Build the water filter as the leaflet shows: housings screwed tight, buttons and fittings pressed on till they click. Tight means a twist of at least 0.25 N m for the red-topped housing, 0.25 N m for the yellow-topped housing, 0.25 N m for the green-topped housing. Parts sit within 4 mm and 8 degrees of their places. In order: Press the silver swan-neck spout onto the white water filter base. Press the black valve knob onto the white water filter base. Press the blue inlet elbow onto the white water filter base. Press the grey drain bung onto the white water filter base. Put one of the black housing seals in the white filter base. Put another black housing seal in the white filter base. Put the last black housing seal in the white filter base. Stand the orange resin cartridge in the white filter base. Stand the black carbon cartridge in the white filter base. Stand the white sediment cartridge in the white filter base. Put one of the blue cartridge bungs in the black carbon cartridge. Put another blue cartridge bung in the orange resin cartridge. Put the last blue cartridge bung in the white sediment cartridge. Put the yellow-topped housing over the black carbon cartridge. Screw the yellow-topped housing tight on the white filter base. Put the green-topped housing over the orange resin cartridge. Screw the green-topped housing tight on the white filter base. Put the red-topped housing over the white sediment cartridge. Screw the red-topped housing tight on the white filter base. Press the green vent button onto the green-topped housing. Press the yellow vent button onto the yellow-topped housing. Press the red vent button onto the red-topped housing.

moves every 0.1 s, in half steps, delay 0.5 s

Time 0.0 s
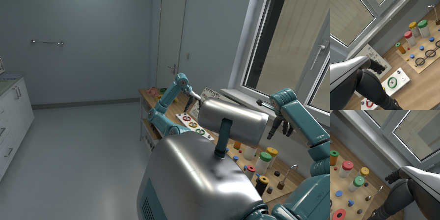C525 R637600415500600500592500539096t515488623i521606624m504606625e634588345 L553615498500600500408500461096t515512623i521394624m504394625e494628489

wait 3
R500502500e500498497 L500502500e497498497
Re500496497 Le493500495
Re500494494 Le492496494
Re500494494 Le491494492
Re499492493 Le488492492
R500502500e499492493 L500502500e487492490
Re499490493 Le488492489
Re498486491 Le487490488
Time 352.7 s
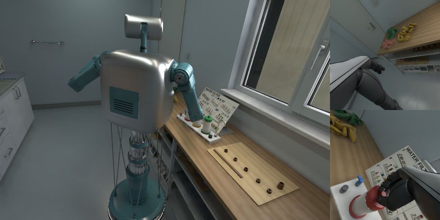C525 R565642582504600501560496580008t516535623i524557625m506559625e557620493 L387615614500600500461500408096t515512623i521394624m504394625e355598532

Rt500504499i499498499m500498499
R500500500t500500499i499500500m499500500
Rt500499500i500501500m500501500
R500500500500502500500t500499500i500502500m500502500
R499484498t500498500i500502500m500502500
R497464497500498500500t500496500i500505500m500505500
R496440493t500490500i500513499m500511499
R494426484t500486501i500517500m500515500
R495420478i500513500m500511500
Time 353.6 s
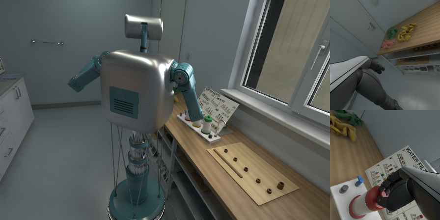C525 R565641582504600501560496580013t516532624i524559625m506561625e557620493 L387615614500600500461500408096t515512623i521394624m504394625e355598532

R493420477
R493432480
R494446484
R497468490
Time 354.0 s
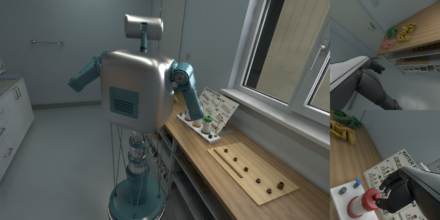C525 R564630580504600502559496580033t515524624i524571625m506572625e559618496 L387615614500600500461500408096t515512623i521394624m504394625e355598532

hold
hold
R500500500
hold
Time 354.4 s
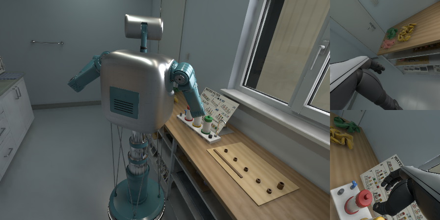C525 R563615575504600502559496580045t515517625i524577625m506577625e561615502 L387615614500600500461500408096t515512623i521394624m504394625e355598532

hold
hold
hold
hold
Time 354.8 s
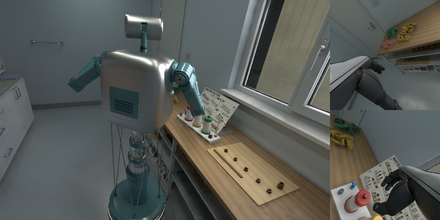C525 R562614575504600502559496580045t515517625i524577625m506577625e561615502 L387615614500600500461500408096t515512623i521394624m504394625e355598532

hold
hold
hold
hold
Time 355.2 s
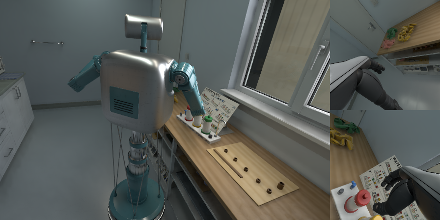C525 R562614575504600502559496580045t515517625i524577625m506577625e561615502 L387615614500600500461500408096t515512623i521394624m504394625e355598532

hold
hold
hold
hold
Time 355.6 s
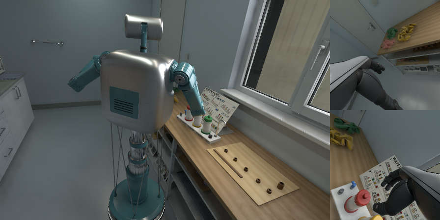C525 R562614575504600502559496580045t515517625i524577625m506577625e561615502 L387615614500600500461500408096t515512623i521394624m504394625e355598532

done
